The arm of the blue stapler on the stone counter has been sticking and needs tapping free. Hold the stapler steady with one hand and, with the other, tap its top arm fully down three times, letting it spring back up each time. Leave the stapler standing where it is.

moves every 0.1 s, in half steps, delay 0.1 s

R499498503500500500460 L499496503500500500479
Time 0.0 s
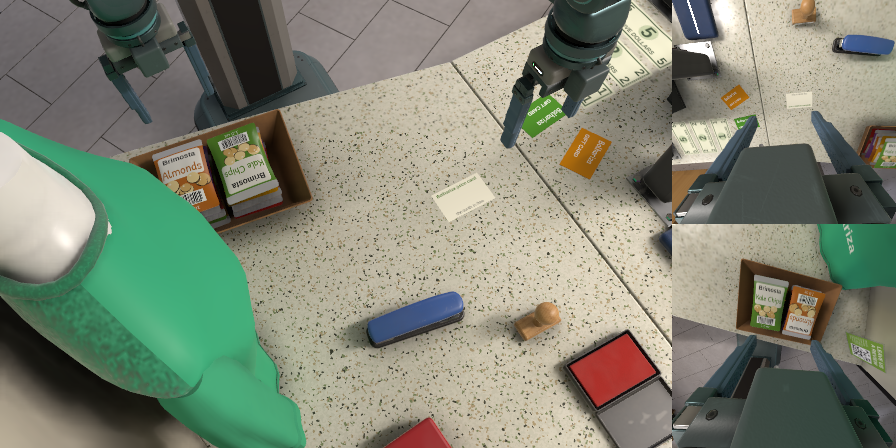C566 R434653362500600500411500453080e424590386 L553653347500600501411501454080e540590369

R504496498497500497460 L497496499497504497500
R514496487491498495460 L500496489491508495500
R530496474484494494500 L501494478485514491500
R542494462478492490460 L499492468479522487500
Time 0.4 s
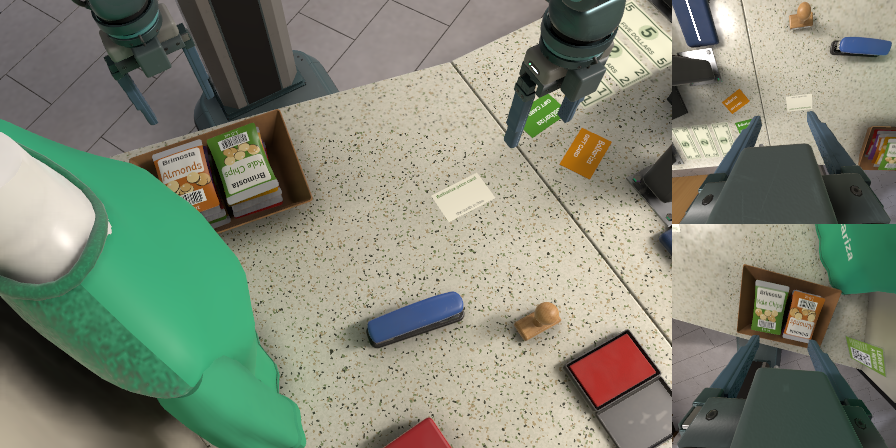C566 R436653360502600496412500453065e424590386 L552653346503600497409501458060e539590370

R549490457475492489460 L496488460476528485500
R551486453475492489460 L495484459475532483500
R556484449475490489472 L493482455477534484500
R560484447478488490500 L489482455482536484500
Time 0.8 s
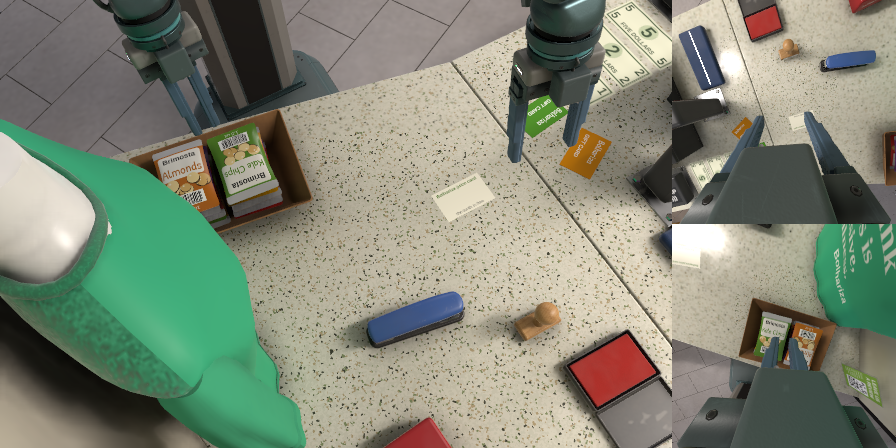C566 R447651350510597479415498447007e429590387 L552651337511597478403506478059e534590373

R562484448481488491500 L487482456485536485500
R564482448483488490500 L485484456487538486500
R567482449484486489500 L484486459491540489500
R568482450486486489500 L481490458494542492500
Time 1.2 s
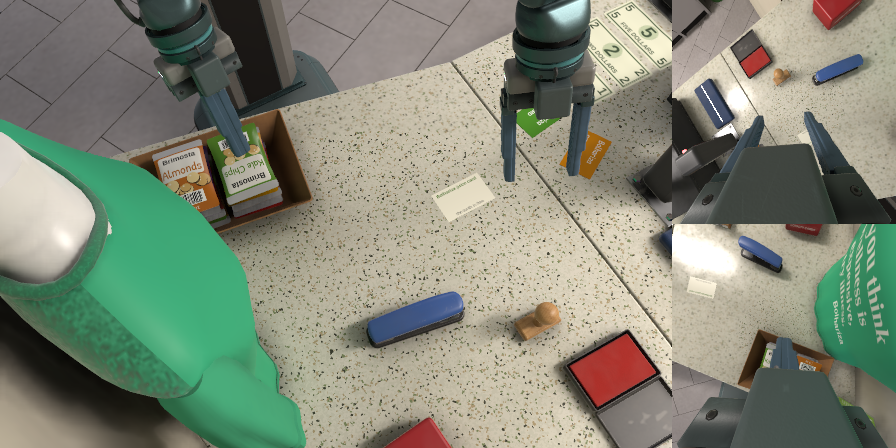C566 R460648339519593468420496440000e436590382 L549648327513593465401515504059e530590372

R570480451488484488500 L479494461498542495500
R570480451487484486500 L477496462501542497500
R569476452489484485500 L476498467503542501500
R567474455488484483500 L475500469503544503500
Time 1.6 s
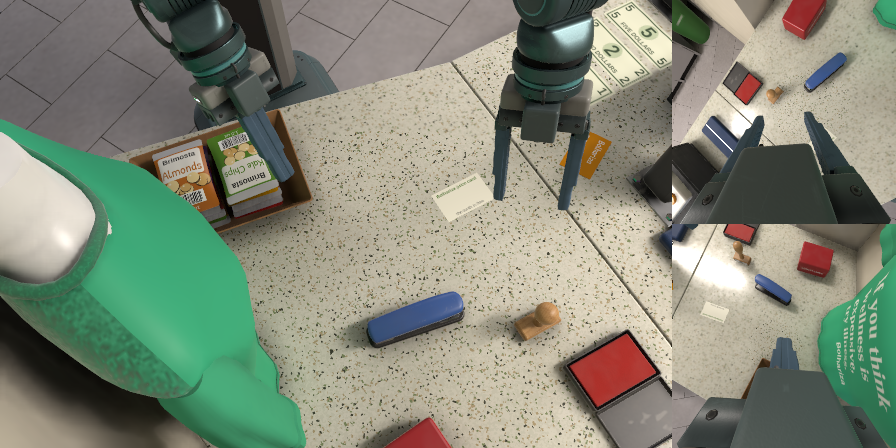C566 R476645328531587463427497432000e443590374 L545648318504592462408518534059e531590367

R566472457488484483500 L474500472504544505500
R565470458487484482500 L473500473503542507500
R563468459487484482500 L473498475504542509500
R559466461487484482500 L475496478505542511500
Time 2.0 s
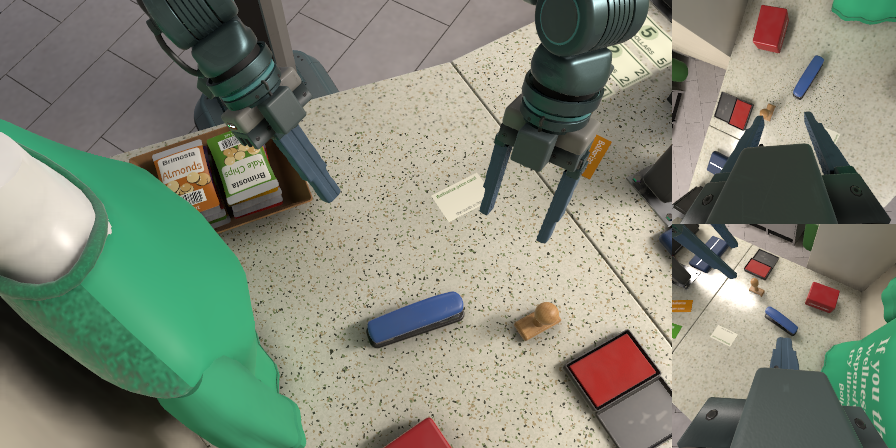C566 R490640318547579460435500424000e448590366 L539649312489593466423513562059e535590358

R558462463487484482500 L476494480505542511500
R557460462487486482500 L476492480505542511500
R553462466488488483500 L479492483505538511500
R546464471489488485500 L481490487504532509500
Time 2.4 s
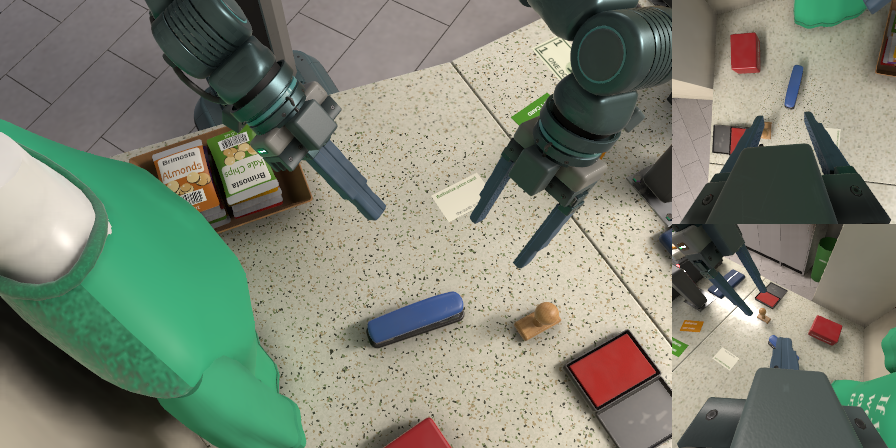C566 R503633309561568459444500417000e452590358 L534649307472593476444505583059e540590347

R537470479493490488500 L485490491503524507500
R527478486494492492500 L489492494502518505500
R515486494498496495500 L494494496502510504500
R504492500498498496500 L497496499501504502500
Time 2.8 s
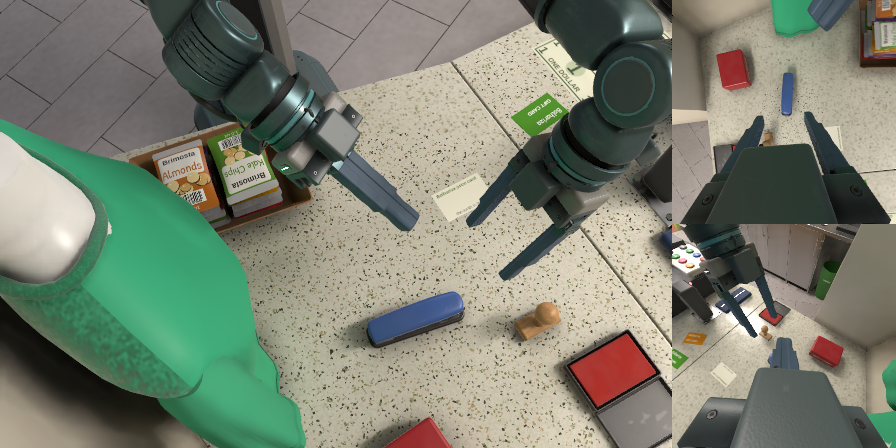C566 R510629305568562460450500414000e455590352 L532648305464592483459500591059e543590339

R499494503 L499496503
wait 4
R499494503
hold
hold
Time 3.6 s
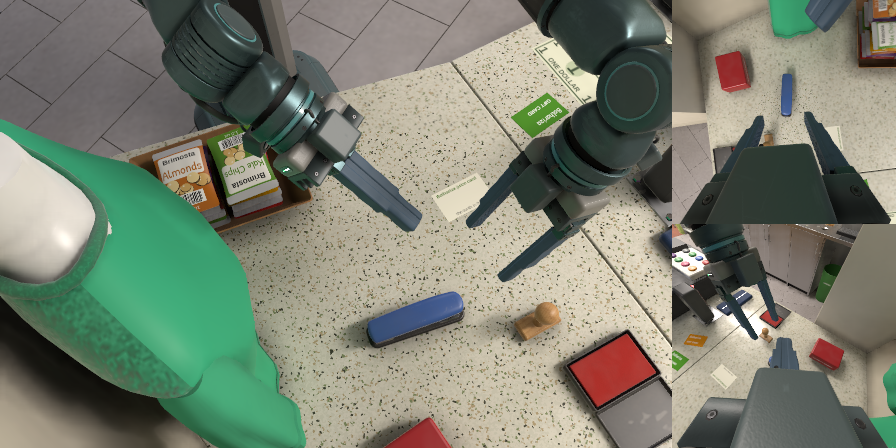C566 R510628305569560460450500413000e454590352 L532648305463591484460500591059e544590338

R499496503
R499498503 L499498503
R499506503e502510499 L499506503e498510496
R499516503e502520499 L499516503e498520496
R499528503e502532499 L498528501e501532497
R499538503e502540499 L498536501e500540496
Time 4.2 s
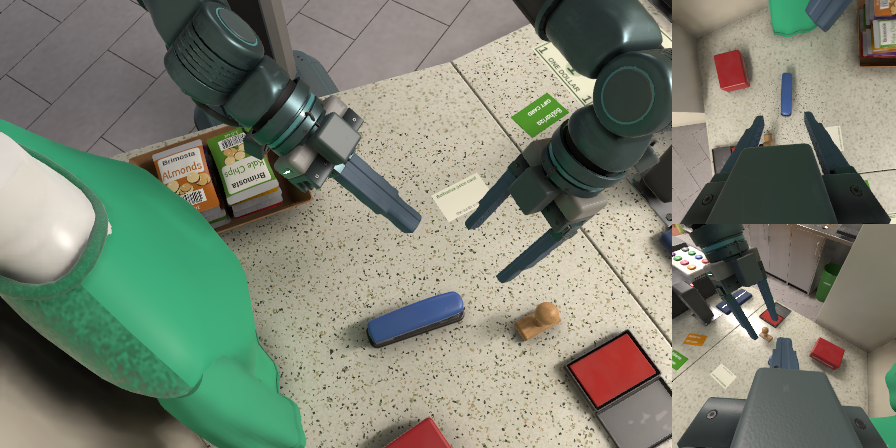C566 R510630305569560460450500413000e454592352 L532650305463592484460500591059e544592338

R499546503e503544497 L499546503e498544496
R499552503e507546495 L499552503e493546494
R499554503e507546495 L499554503e493546494
R499548503e503544497 L501550502e498544496
